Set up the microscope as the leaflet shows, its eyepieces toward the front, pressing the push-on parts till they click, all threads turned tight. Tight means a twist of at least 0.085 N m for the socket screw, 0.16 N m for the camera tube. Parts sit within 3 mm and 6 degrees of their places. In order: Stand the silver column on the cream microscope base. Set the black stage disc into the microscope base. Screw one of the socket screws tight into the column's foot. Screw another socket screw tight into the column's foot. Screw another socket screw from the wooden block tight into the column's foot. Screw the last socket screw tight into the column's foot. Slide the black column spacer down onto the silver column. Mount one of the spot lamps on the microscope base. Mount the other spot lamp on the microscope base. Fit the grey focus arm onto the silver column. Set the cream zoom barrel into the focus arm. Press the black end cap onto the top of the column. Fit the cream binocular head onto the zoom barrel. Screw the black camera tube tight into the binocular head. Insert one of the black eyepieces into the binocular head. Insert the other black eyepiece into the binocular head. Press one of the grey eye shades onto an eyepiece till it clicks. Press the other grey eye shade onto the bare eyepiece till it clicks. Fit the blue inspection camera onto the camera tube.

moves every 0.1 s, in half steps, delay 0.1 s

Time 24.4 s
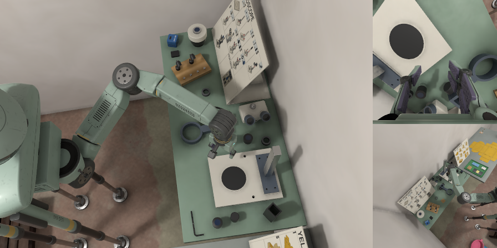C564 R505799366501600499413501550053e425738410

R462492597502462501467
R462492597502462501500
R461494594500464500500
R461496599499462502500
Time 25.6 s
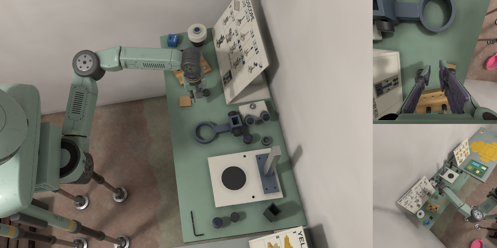C564 R481798426500600500404500471020e390736422

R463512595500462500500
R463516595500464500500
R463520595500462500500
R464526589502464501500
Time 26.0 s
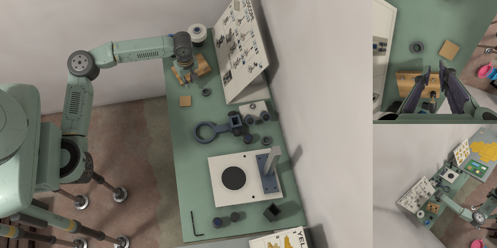C564 R473801446500600499416500446020e385738424

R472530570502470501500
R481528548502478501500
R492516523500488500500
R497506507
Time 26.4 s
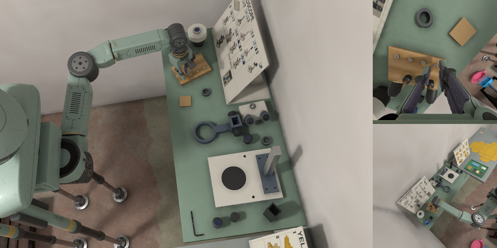C564 R468806457500600500426500433020e384742425

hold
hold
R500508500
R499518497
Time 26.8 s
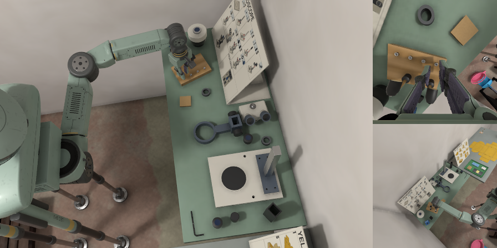C564 R468807457500600500426500433020e384742425

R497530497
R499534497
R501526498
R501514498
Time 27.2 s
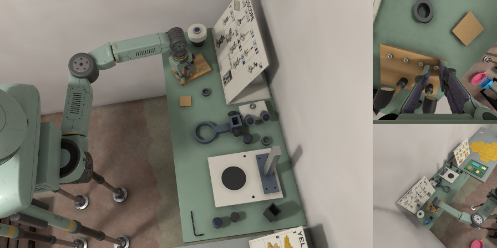C564 R468813457500600500426500433020e384745426

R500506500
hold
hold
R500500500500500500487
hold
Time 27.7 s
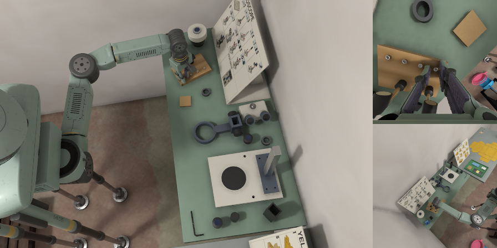C564 R468813457500600500426500433020e384745426

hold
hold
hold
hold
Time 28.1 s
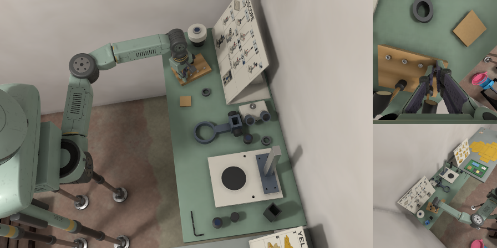C564 R468813457500600500426500433006e383745426

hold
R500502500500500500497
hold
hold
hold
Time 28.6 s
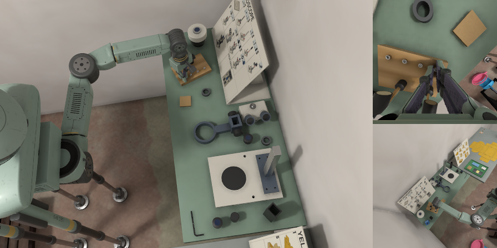C564 R468813457500600500426500433005e383745426

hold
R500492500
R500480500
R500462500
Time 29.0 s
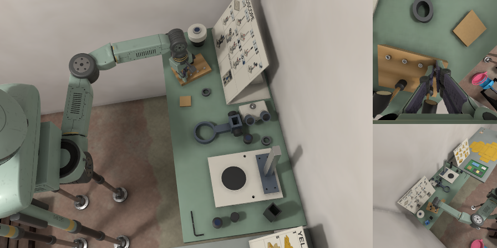C564 R468812457500600500426500433004e383744425

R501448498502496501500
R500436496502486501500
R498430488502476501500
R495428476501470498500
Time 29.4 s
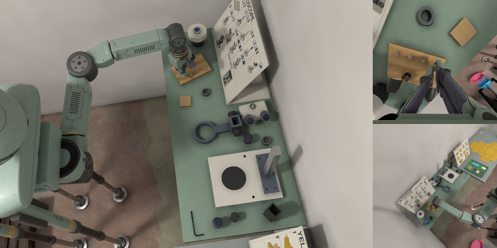C564 R468801456500600501430500428004e383738424

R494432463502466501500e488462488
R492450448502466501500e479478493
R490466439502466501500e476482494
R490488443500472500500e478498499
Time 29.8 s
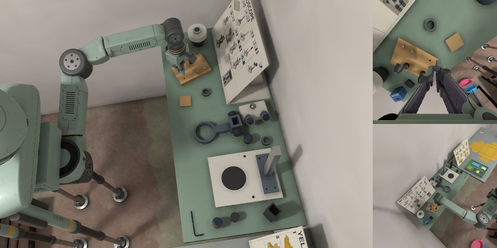C564 R467789447500600502449502414004e379732422

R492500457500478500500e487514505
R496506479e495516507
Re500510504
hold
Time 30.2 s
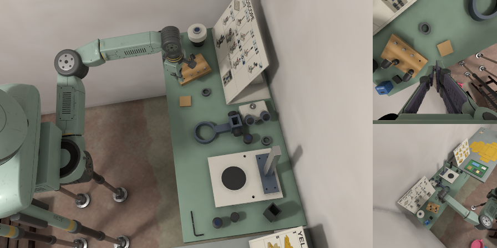C564 R465788440499600503460502408004e377733423

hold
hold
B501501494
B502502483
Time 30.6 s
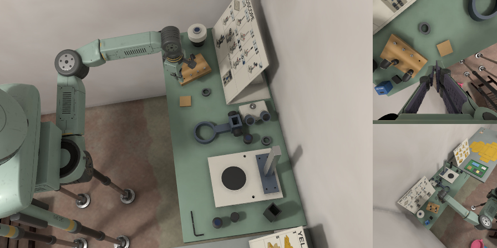C564 R466788440499600502460502408004e377734423

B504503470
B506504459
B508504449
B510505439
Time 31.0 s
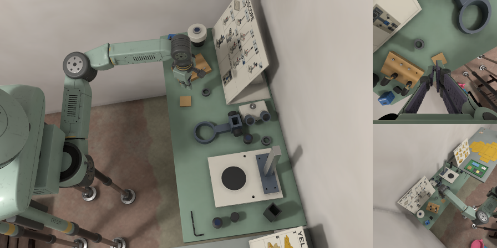C564 R481788422500600502448502415004e389734418

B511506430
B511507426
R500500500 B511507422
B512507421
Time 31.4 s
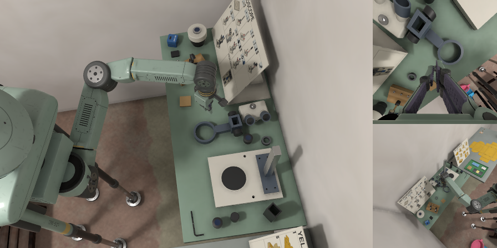C564 R501788389500600503431502428004e410734405

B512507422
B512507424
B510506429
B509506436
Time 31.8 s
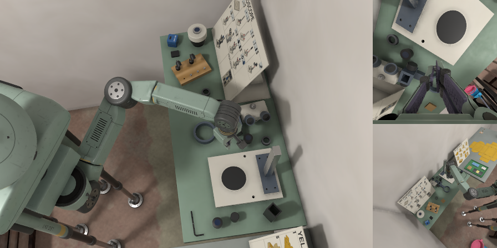C564 R513788356501600503419502442004e428734387

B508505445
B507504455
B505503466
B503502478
